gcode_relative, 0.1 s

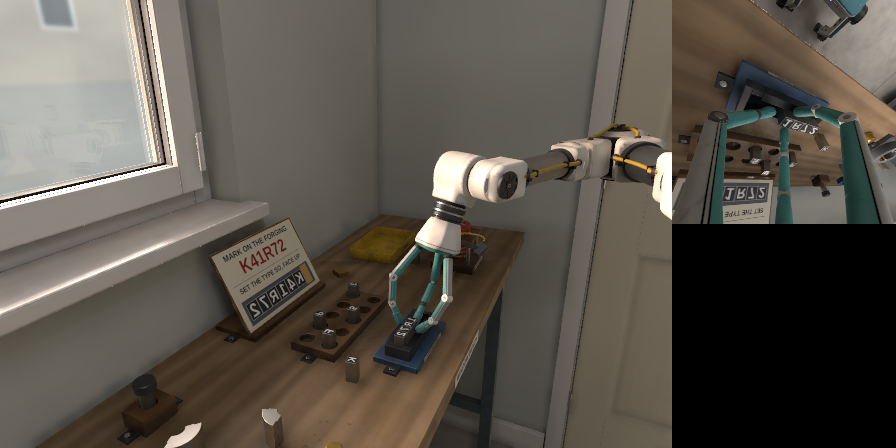R 472 -206 45, 19 32 -93, -2 95 32, 31, tips 0 -21 200, 19 12 199, -19 12 199. Base. Camera 211 502 499, 48 -81 -32, -87 -50 -4

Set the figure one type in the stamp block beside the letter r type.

G91 G1 X-0.1 Y-0.2 Z4.6 A0.0 B0.0 C0.0 S36.1
M100 (index) 1.3 0.2 0.3
